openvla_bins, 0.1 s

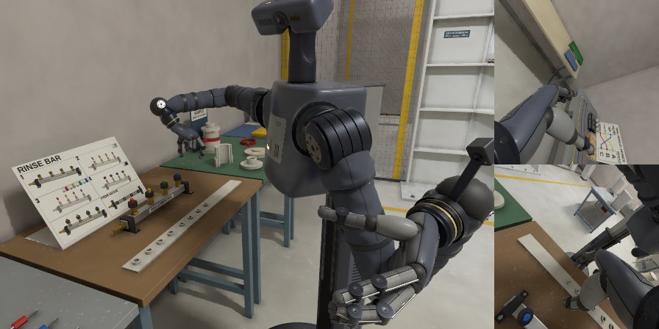R -226 -40 1270, 2 94 34, 99 3 -15, 65, tips 15 7 124, 24 86 126, 7 87 126, -10 40 66, -22 39 60. L 99 99 355, -100 -4 4, 6 -63 78, 96, tips 15 12 123, 21 -106 124, 4 -106 125, -13 -107 122, -28 -104 102. Base. Camera 575, -3 -94 -33

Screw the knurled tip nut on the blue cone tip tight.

done
